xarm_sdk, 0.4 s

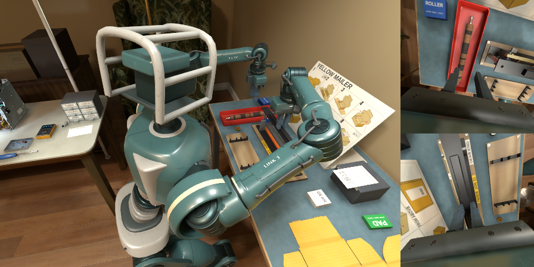R 486 35 139, 0 -1 -100, -98 20 0, 15. L 503 265 143, 1 0 -100, -20 -98 0, 35. Base. Camera -46 -460 679, 26 71 -66, 93 -37 -3
right.set_servo_cartesian([485.8, 35.4, 139.1, -179.8, -0.4, -101.8])
right.set_gripper_position(117)
left.set_servo_cartesian([502.6, 264.9, 142.6, -179.8, -0.4, -11.8])
left.set_gripper_position(274)
base.move(0.0, 0.0, 0.0)

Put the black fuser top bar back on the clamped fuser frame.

right.set_servo_cartesian([489.3, 34.9, 136.3, -179.6, -0.3, -101.8])
right.set_gripper_position(65)
left.set_servo_cartesian([502.4, 264.9, 142.6, -179.8, -0.4, -11.8])
